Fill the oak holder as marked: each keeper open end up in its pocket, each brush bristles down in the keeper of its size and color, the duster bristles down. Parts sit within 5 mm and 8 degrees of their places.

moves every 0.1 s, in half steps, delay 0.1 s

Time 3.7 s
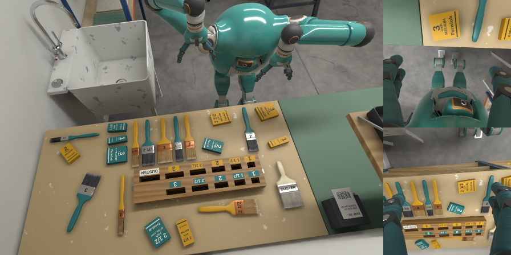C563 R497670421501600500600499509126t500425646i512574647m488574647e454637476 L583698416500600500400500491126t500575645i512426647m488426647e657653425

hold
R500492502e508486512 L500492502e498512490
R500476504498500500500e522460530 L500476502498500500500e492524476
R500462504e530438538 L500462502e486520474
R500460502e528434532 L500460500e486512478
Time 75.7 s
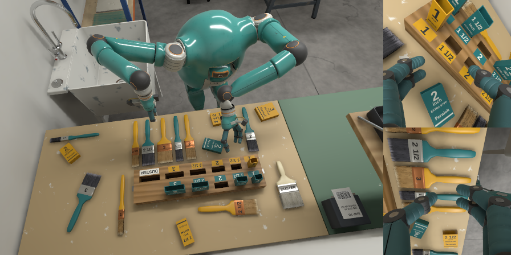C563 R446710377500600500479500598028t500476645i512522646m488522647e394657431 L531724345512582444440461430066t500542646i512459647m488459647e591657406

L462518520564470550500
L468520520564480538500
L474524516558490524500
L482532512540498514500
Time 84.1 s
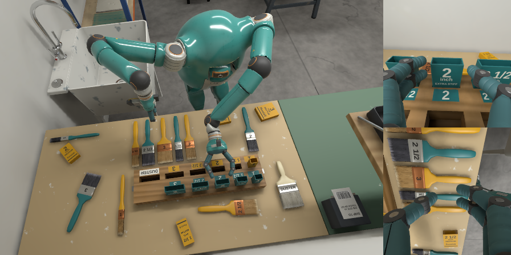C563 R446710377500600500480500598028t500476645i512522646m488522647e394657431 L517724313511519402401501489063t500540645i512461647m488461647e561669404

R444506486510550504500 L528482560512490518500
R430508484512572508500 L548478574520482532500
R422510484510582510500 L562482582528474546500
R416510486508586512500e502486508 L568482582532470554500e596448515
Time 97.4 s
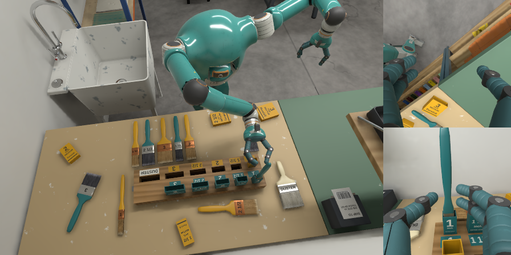C563 R557710319508507401400500492027t500477645i512521647m488521647e496657367 L641710453500600500579500439092t500555646i512446647m488446647e646672525

R446484492540510506500e426454498
R422488460558510508500e384452497
R408500439566508508500e368466499
R406502429564504506500e376480505
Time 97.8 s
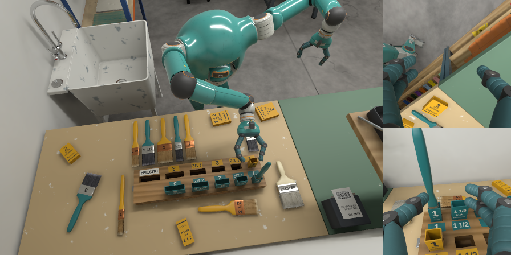C563 R545708320502534406400497497055t500463645i512535647m488535647e481648367 L641710453500600500579500439092t500555646i512446647m488446647e646672525

R406508423558500504500i500501500m500501500
R404512423550498502500
R406518423542494502500
R404520421536490502500
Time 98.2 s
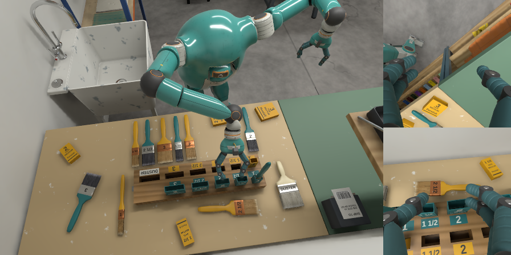C563 R525710305500570429400496497056t500463645i512536647m488536647e457647368 L641710453500600500579500439092t500555646i512446647m488446647e646672525

R406520425530486500500
R408522427526484500500
R412526429522482500500
R414530428518478500500
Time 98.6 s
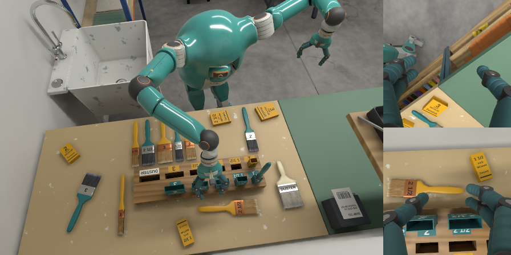C563 R505714288506585448401498487057t500463645i512536647m488536647e447654368 L641710453500600500579500439092t500555646i512446647m488446647e646672525

R416534428512476500500
R418540430508478500500
R426550436500480500500
R436558444494484500500
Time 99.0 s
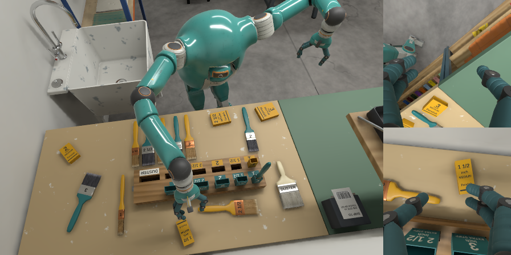C563 R487722272514590458404502471057t500463645i512536647m488536647e447665364 L641710453500600500579500439092t500555646i512446647m488446647e646672525

R456556462492490500500
R476548480
R492526492496498502500
R500510498
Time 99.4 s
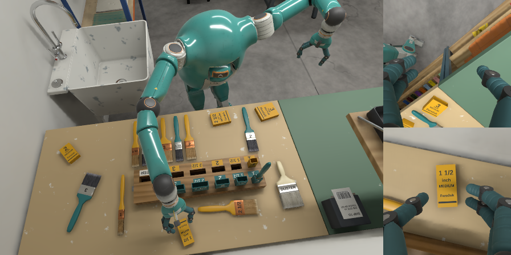C563 R477732264518588456407501464057t500463645i512536647m488536647e449676362 L641710453500600500579500439092t500555646i512446647m488446647e646672525

hold
hold
R500510500
R502522502
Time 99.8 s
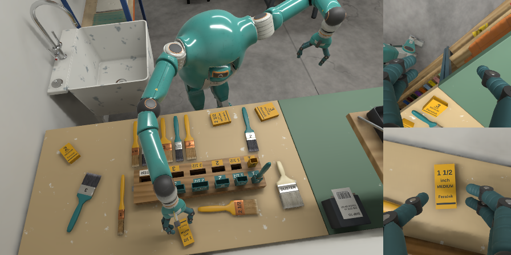C563 R477735263517588455407500463057t500463645i512536647m488536647e449676362 L641710453500600500579500439092t500555646i512446647m488446647e646672525

R506538504500500498500
R504546504
R502546502e504514498
R502538500
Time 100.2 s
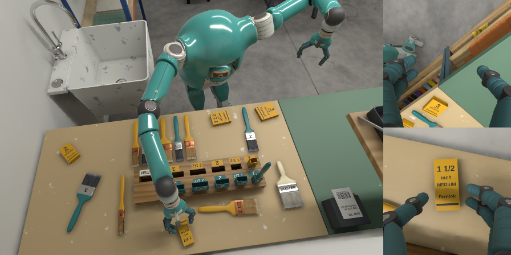C563 R478742264518588455407500463057t500463645i512536647m488536647e448679362 L641710453500600500579500439092t500555646i512446647m488446647e646672525

R500528500
R500524500
hold
R500502500
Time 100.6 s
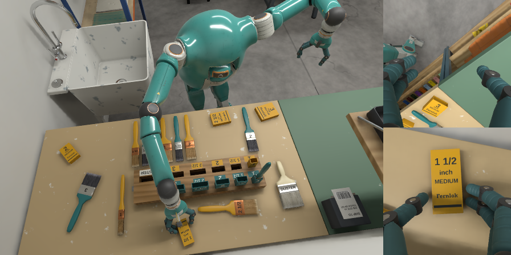C563 R478749264518588455407500463057t500463645i512536647m488536647e450682361 L641710453500600500579500439092t500555646i512446647m488446647e646672525

hold
Rt500508500i500492500m500491500
Rt500512500i500488500m500488500
Rt500512500i500488500m500488500
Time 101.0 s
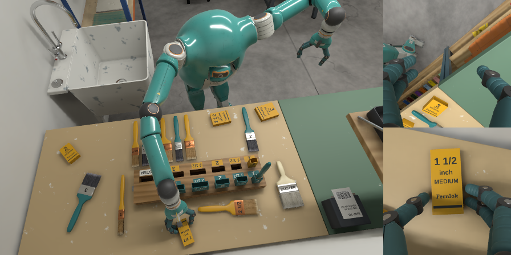C563 R478749264518588455407500463050t500467645i512533647m488534647e450682361 L641710453500600500579500439092t500555646i512446647m488446647e646672525

Rt500502500i500498500m500498500
Rt500504499i500497499m500498499
hold
Rt500507499i500494499m500495499
Rm500494499
Rt500506499i500494499
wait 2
R502478504
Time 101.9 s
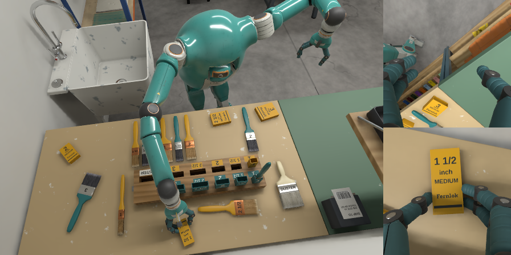C563 R478749264518588455407500463041t500471646i512529647m488529646e450682361 L641710453500600500579500439092t500555646i512446647m488446647e646672525

R506452510
R512424524496496502500
R518410542496488504500
R528404562496476506500
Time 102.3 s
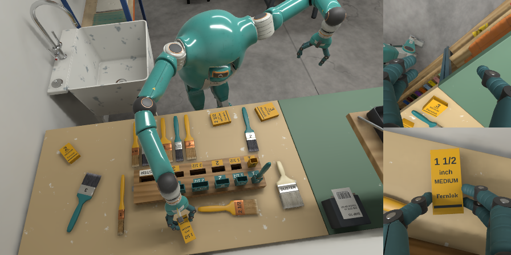C563 R480737268518587454408499461041t500471646i512529647m488529646e445675363 L641710453500600500579500439092t500555645i512446647m488446647e646672525

R536412578498464508500
R541428590500456508500
R545444600502450508500
R549462608502448508500
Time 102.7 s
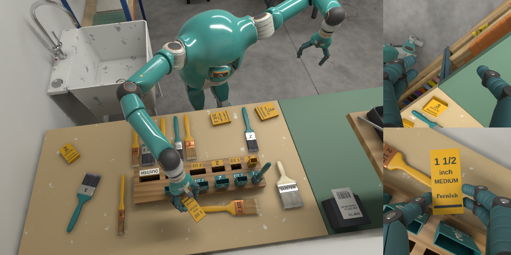C563 R486721283524587457419493441041t500471646i512529647m488529646e433663371 L641710453500600500579500439092t500555646i512446647m488446647e646672525

R549478612504448506500
R547496614504448504500e466490528
R545510616506446502500e470492526
R543526616508444500500
